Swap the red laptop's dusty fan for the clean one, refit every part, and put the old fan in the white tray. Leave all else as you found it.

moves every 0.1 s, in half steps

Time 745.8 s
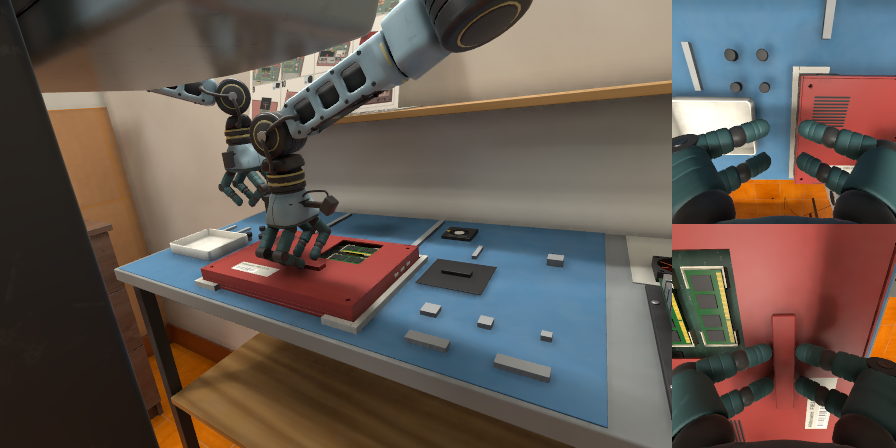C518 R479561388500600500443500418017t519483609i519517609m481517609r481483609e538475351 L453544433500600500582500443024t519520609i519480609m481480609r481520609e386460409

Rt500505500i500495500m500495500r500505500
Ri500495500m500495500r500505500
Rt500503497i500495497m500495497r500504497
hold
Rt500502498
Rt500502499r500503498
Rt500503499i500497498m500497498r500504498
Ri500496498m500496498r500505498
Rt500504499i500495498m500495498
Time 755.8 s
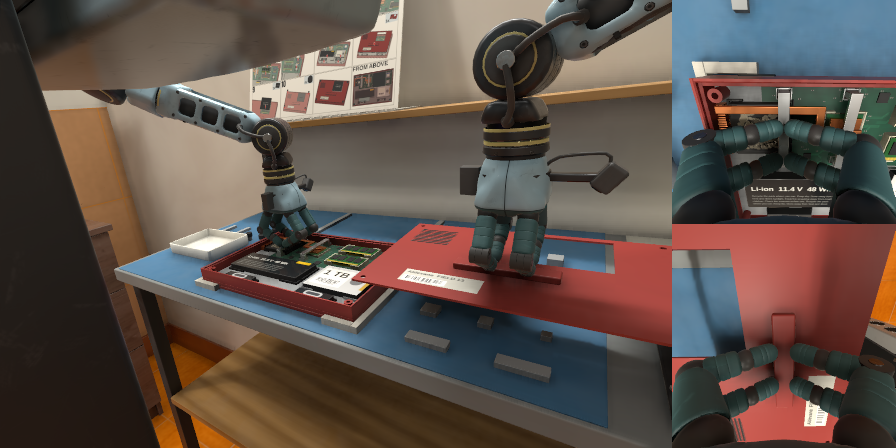C518 R544549339500600500443500418009t519487608i519513609m481513609r481487609e593459292 L471563419500600500582500443000t519508609i519491609m481491610r481508609e403472416

L498494499t500492494i500511491m500511491
R498498499 L498492499
L498490499
L500488497
L500492497
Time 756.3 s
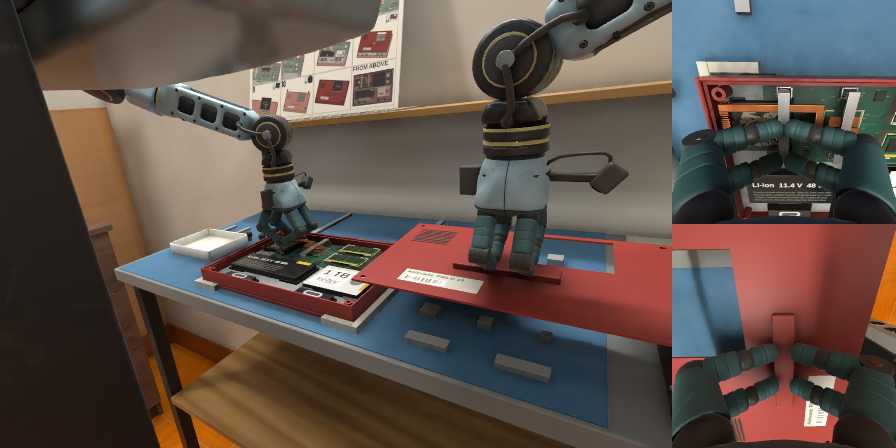C518 R544549339500600500443500418009t519487608i519513609m481513609r481487609e593459292 L471562419500600500582500443000t519508609i519491609m481492610r481508609e403472416

L500494497
hold
hold
hold
L498484499t500493494i500510492m500509492
L502468504t500493495i500509493m500509493r500491493
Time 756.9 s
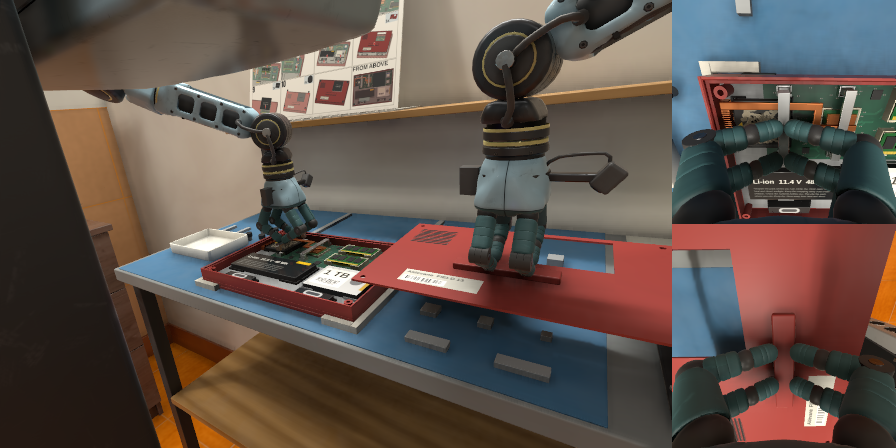C518 R544549340500600500443500418009t519487608i519513609m481513609r481487609e593459292 L471560419500600500582500443000t519508609i519491609m481491610r481508609e403471416

L515462525t500494496m500508494r500492494
L531464554i500508494
L548476580m500507494r500493494
L558488596r500493495
L558502599m500507495
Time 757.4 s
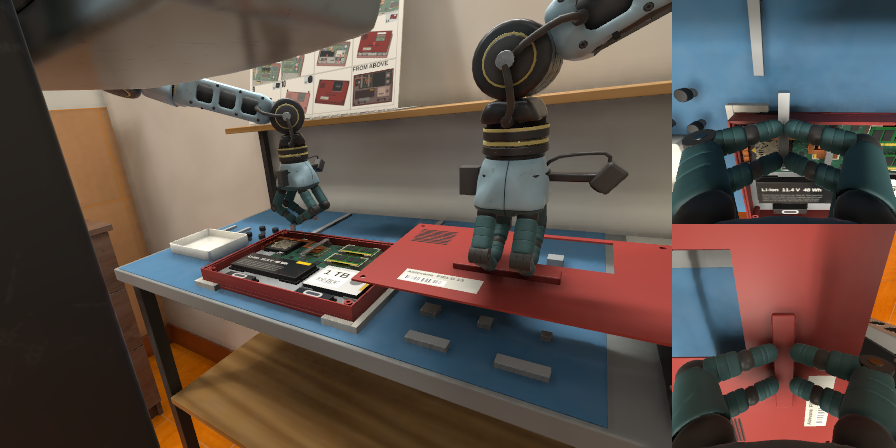C518 R544549340500600500443500418009t519487608i519513609m481513609r481487609e593459292 L479555432500600499582500443000t519508609i519491609m481491610r481508609e408470418

L553516590t500495496
L536532563503498500500
L519548534
L507552511r500494495
L502550501
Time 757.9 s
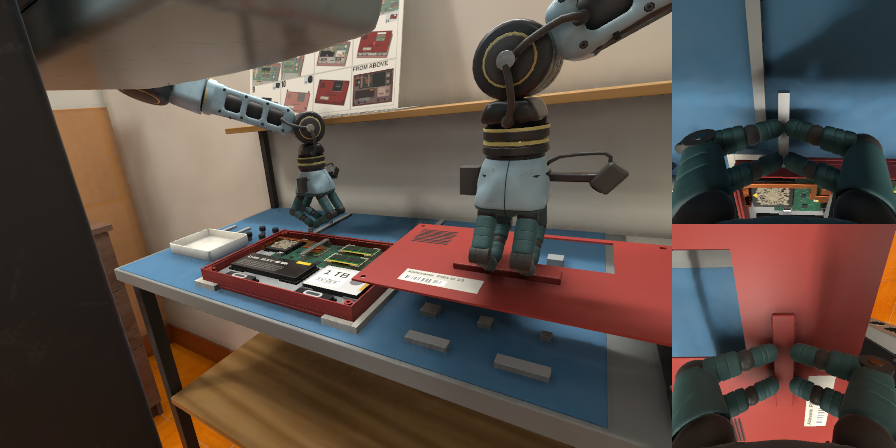C518 R544549340500600500443500418009t519487608i519513609m481513609r481487609e593459292 L485563442499600500583500444000t519508609i519491609m481491610r481508609e419475419

L498536499
Rr500522475 L498522499
L498510499
L498504499
hold
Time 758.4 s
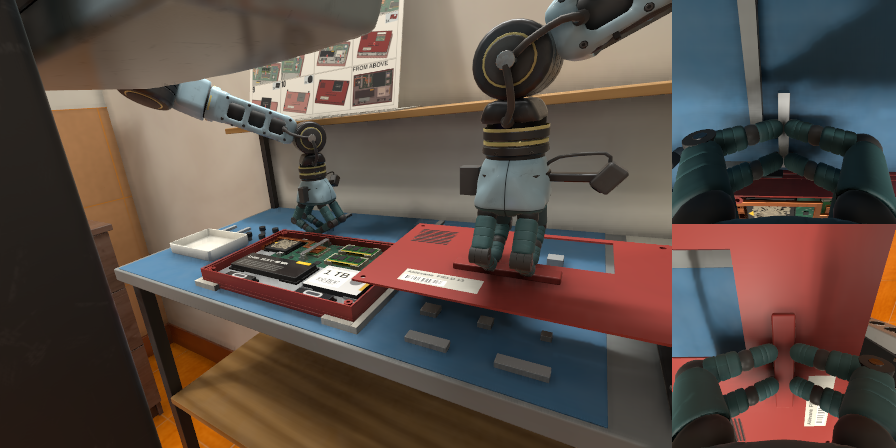C518 R544549340500600500443500418009t519487608i519513609m481513609r481487609e593459292 L485567442500600500583500444000t519508609i519491609m481492610r481508609e421477418

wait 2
Lt500497498i500504497m500503498r500497498
Lt500500501i500501500m500500499r500500501
Lt500502500i500498500m500498500r500502500
Lt500505500i500495500m500495500r500505500
Lt500511499i500489500m500489500r500511499
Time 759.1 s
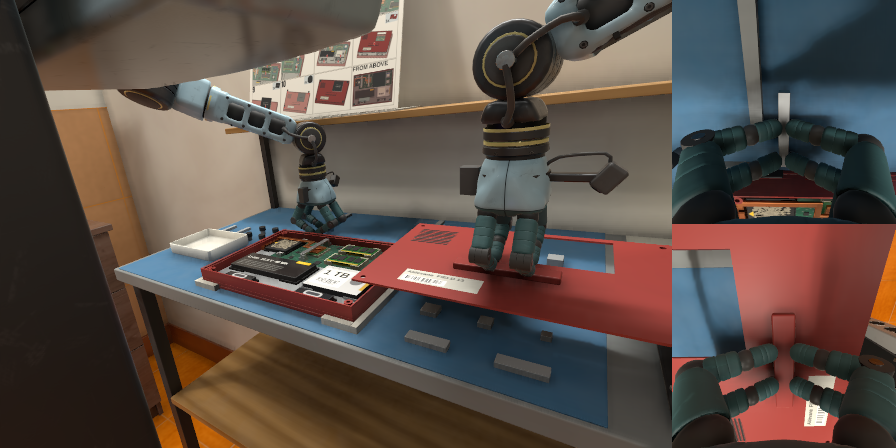C518 R544549340500600500443500418009t519487608i519513609m481513609r481487609e593459292 L485567442500600500583500444004t519510609i519490609m481490609r481510610e421477418

Lt500509500i500491500m500491500
hold
hold
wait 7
L498496499
L498494499
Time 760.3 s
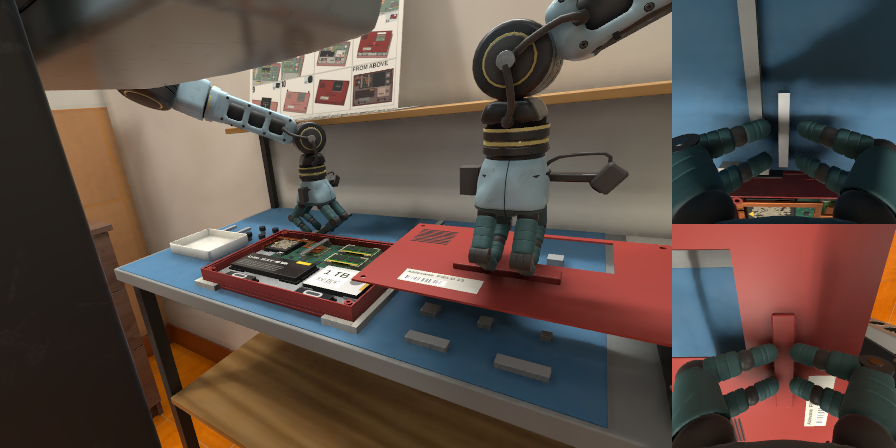C518 R544549340500600500443500418009t519487608i519513609m481513609r481487609e593459292 L485567442500600500583500444022t519519609i519481609m481481610r481519609e421477418

L498490499
L498484499
L498478499
L498462496
L498444496
